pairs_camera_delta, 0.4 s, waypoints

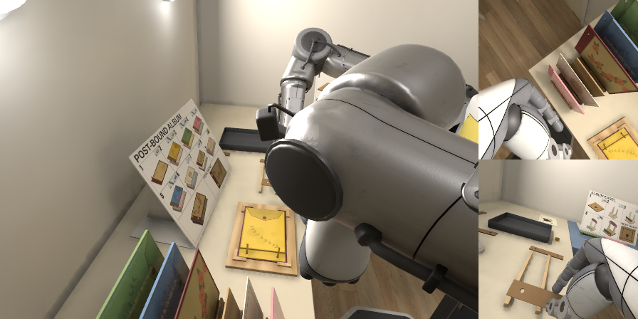R 144 71 940, -29 61 74, 32 -67 67, 3, tips 16 37 134, 17 64 135, 7 48 73, -10 44 65. L 93 102 392, 7 16 98, 10 -98 16, 10, tips 15 -31 134, 17 -69 135, 7 -47 80, -11 -43 71. Base. Camera 1411, 4 -86 -52

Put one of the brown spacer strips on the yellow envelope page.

R: position x=+0 y=-5 z=-2 rotation rx=+0.0 ry=+0.6 rz=+0.1 grip=-3 thumb thumb_x=+0 thumb_y=+4 thumb_z=-1 index index_x=+0 index_y=-2 index_z=+0 middle middle_x=+0 middle_y=+0 middle_z=+0 ring ring_x=+0 ring_y=+0 ring_z=+1 | L: position x=+0 y=+0 z=+0 rotation rx=-0.1 ry=+0.0 rz=+0.0 grip=+1 thumb thumb_x=+0 thumb_y=+0 thumb_z=+0 index index_x=+0 index_y=-1 index_z=+0 middle middle_x=+0 middle_y=+0 middle_z=+0 ring ring_x=+0 ring_y=+0 ring_z=+0 | base forward=+0 left=+0 turn_left=+0.0
